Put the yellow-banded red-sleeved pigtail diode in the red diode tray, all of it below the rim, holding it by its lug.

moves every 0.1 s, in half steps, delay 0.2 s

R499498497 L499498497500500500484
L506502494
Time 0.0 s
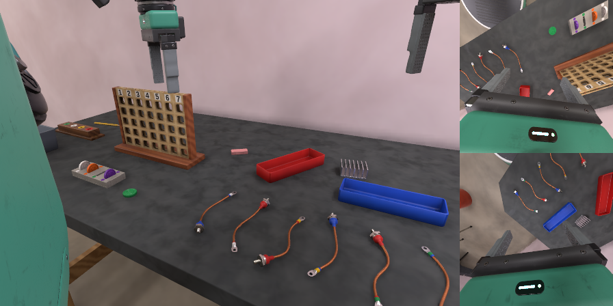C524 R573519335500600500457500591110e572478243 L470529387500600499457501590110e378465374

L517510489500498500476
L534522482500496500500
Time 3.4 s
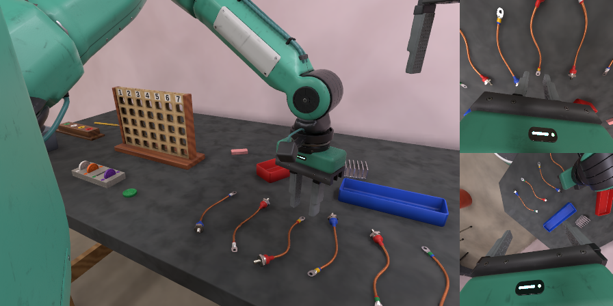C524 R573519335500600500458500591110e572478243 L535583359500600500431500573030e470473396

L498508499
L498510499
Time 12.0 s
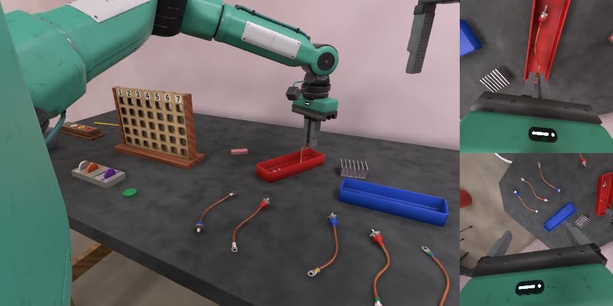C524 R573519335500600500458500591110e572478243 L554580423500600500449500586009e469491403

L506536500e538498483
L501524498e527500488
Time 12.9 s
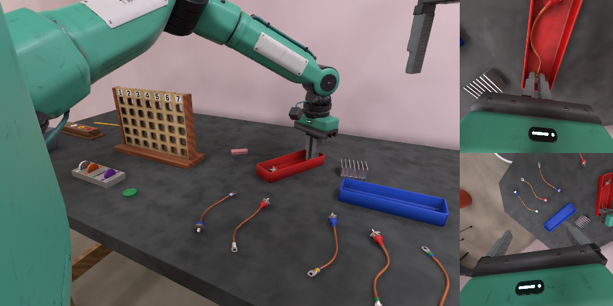C524 R573519335500600500458500591110e572478243 L556589424500600501449500586009e477489400

L499484497
L499468497
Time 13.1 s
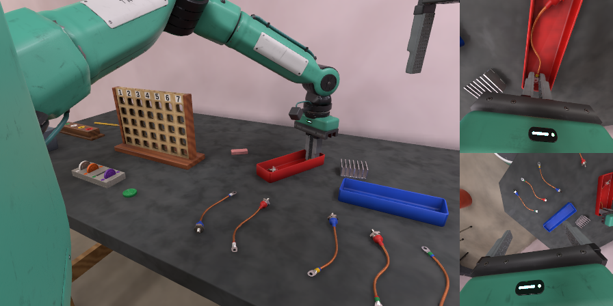C524 R573519335500600500458500591110e572478243 L556589424500600500449500586021e477489400

L493450495
L488434492501500498540
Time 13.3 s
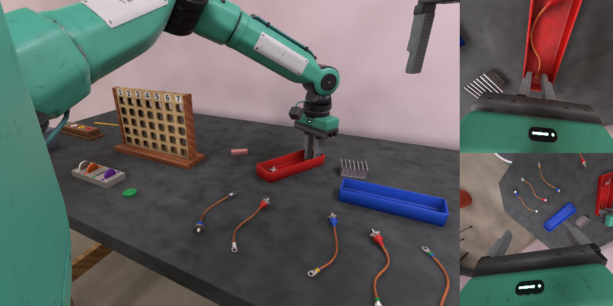C524 R573519335500600500458500591110e572478243 L556587424500600500449500586021e476488400

L478424484500500500540
L469420479500500500540
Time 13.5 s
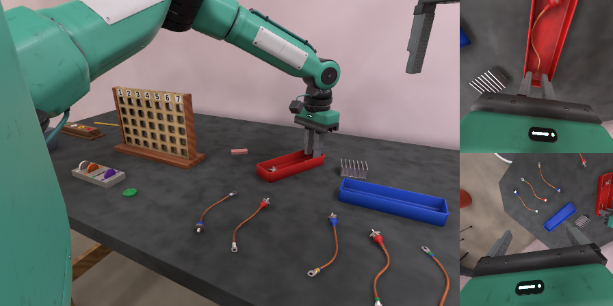C524 R573519335500600500458500591110e572478243 L556583424500600500449500586021e475486400

L460416475500500500540
L456418474500500500528
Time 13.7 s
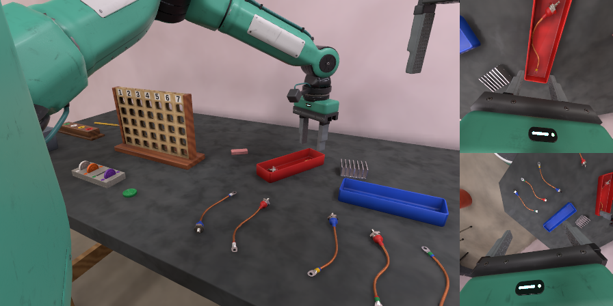C524 R573519335500600500458500591110e572478243 L553574422501600500449500586071e468480400

L462430476
L473450480
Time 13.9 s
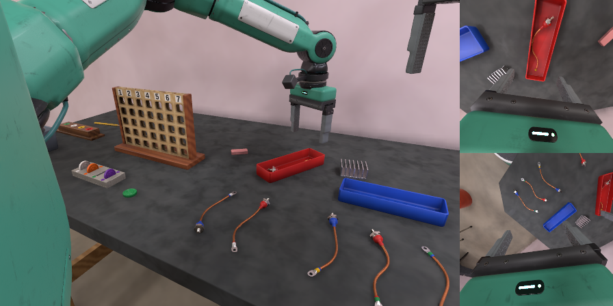C524 R573519335500600500458500591110e572478243 L549565419501600500449500586110e461475400

L487472489
hold
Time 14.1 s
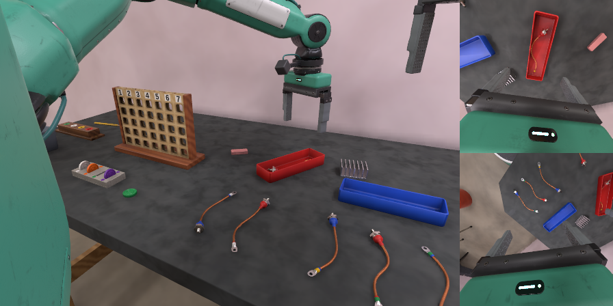C524 R573519335500600500458500591110e572478243 L545559417501600500449500586110e457472399

L499498497
hold
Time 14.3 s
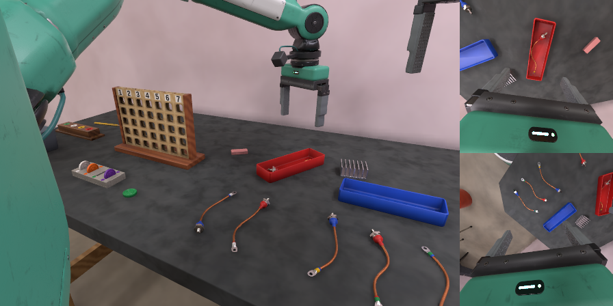C524 R573519335500600500458500591110e572478243 L544557416501600500448500586110e457472399

hold
hold
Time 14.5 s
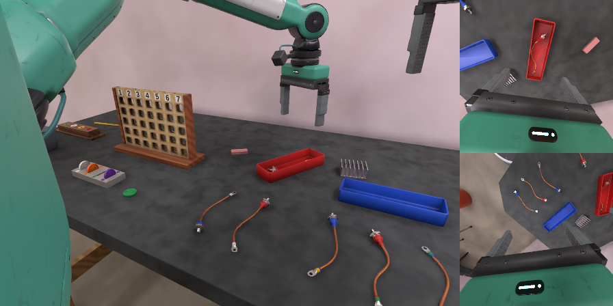C524 R573519335500600500458500591110e572478243 L544557416501600500448500586110e457472399

hold
hold
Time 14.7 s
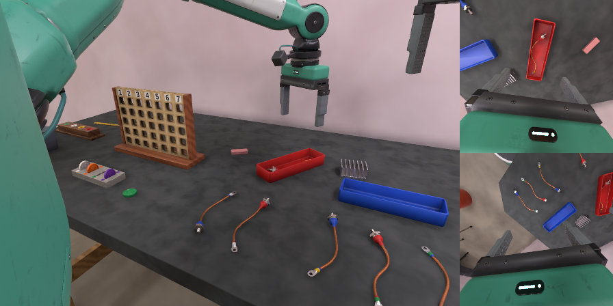C524 R573519335500600500457500591110e572478243 L544557416501600500448500586110e457472399

hold
hold
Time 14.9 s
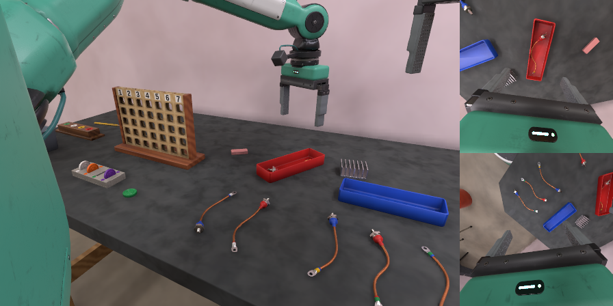C524 R573519335500600500457500591110e572478243 L544557416501600500448500586110e457472399

hold
hold
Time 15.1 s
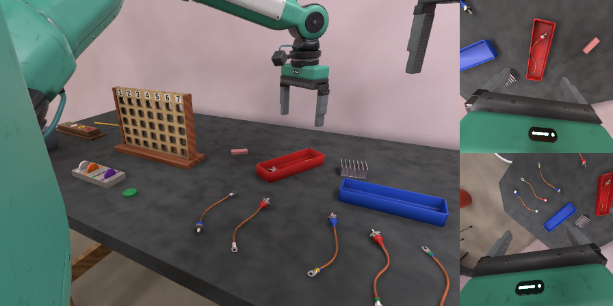C524 R573519335500600500457500591110e572478243 L544557416501600500448500586110e457472399

hold
hold
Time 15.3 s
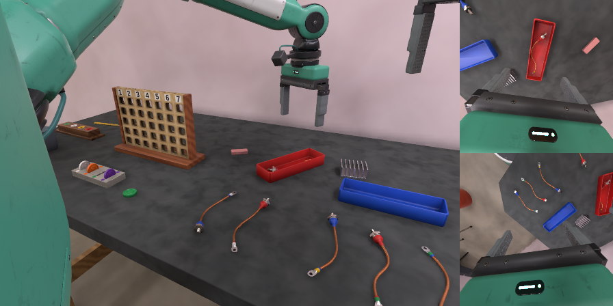C524 R573519335500600500457500591110e572478243 L544557416501600500448500586110e457472399

done
